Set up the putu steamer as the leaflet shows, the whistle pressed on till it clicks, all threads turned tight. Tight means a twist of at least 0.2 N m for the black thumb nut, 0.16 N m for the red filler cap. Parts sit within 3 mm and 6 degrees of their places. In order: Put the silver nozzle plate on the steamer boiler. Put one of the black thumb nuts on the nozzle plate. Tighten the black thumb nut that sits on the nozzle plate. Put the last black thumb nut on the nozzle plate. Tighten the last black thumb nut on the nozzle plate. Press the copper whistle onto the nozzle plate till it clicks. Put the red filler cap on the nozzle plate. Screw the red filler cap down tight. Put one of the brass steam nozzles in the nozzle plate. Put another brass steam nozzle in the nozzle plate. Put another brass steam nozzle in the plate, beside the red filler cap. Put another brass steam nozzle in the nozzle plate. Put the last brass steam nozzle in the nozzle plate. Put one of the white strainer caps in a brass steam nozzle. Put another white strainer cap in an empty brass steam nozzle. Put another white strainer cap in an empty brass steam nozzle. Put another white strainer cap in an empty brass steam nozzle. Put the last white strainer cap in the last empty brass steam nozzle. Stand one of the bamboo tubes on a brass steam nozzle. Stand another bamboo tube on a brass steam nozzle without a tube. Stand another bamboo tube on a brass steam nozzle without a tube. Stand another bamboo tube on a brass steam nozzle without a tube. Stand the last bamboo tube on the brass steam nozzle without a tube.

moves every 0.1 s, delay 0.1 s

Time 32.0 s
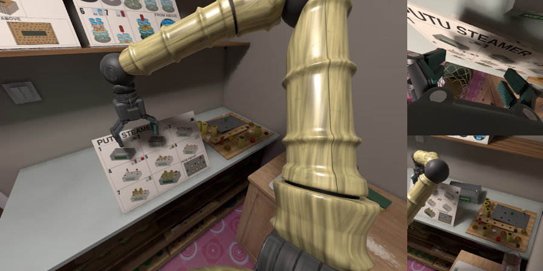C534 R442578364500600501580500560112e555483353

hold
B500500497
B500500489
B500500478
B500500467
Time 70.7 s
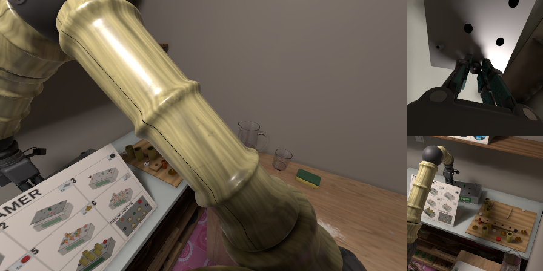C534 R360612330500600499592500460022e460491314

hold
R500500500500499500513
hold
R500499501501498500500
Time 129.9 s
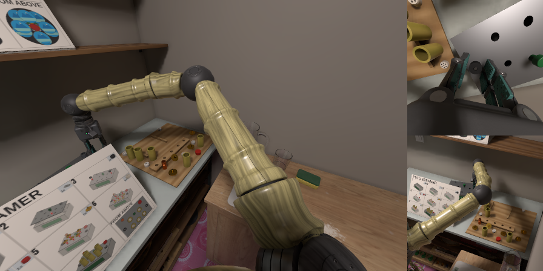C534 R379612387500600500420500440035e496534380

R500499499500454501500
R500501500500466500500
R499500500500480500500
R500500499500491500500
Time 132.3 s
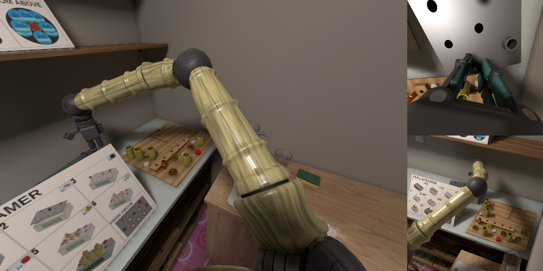C534 R379613387499600500453499588024e493521372

R500499501499553499500e490484486
R500499501499553499500
R500499501500554499500e490484484
R500499501500553499500
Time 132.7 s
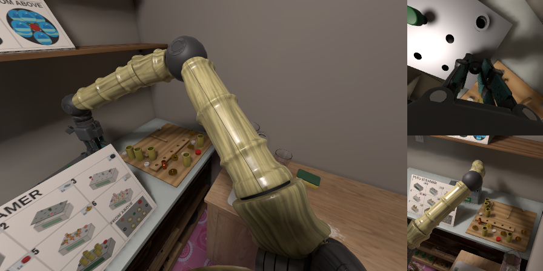C534 R379613386500600500532500595024e489514365

R500499501500553499500
R500499501500553499500e487483479
R500499501500553499500
R500499501501553499500e486484477
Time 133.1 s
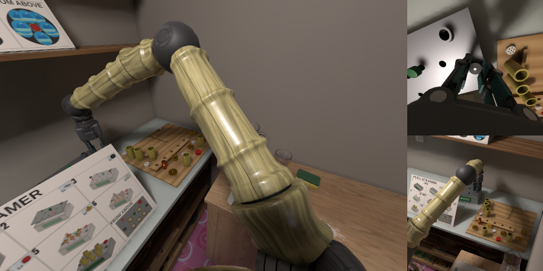C534 R379613386500600499586501551024e485508359

R500499501501553499500
R500499502501553499500
R500499502501553499500e482488474
R500499502500553499500
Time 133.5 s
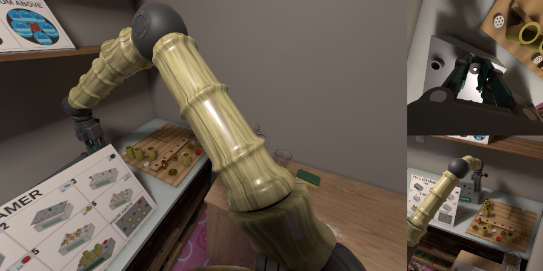C534 R379613386499600500596501473024e478501348

R500498502500553499500
R500498502501554498500e479492470
R500498502501553498500
R500498502500553499500
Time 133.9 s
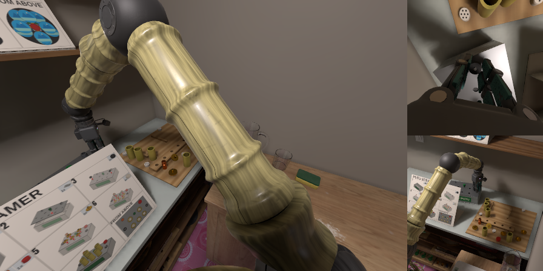C534 R379613386500600500546500411024e471497337

R500498502501550499500
R500498502501530499500
R500498502501510500500
R501498502501502500500
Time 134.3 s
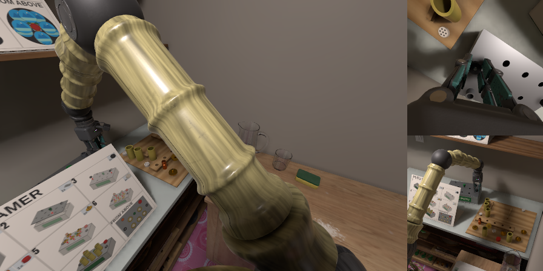C534 R379613386500600499490499400024e463496326

hold
R500500500500500500500
hold
hold
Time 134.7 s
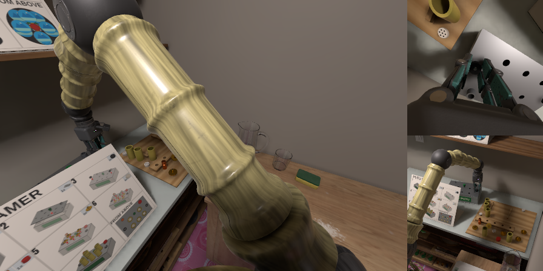C534 R379613386500600499489499401024e462496325

hold
R500500500500500500500
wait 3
R500500500500500500511
R500499501
R500498501501499500500
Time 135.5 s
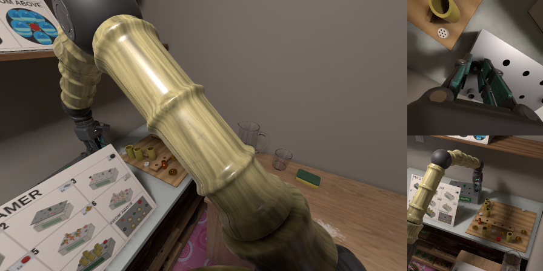C534 R379613386500600499489499401026e462496325

hold
R500498500500499500500
R500500501500495500500
R501501500500488500500
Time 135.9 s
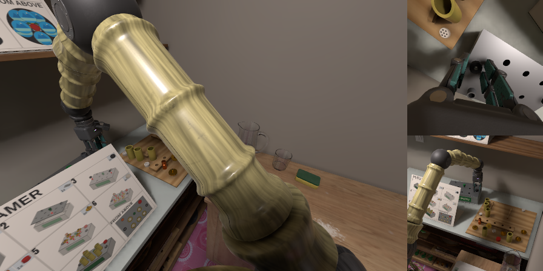C534 R379612387500600500491500400035e463496325

R501500499500475500500
R500500499500460500500
R500501500500452500500e519505528
R500500500500450500500
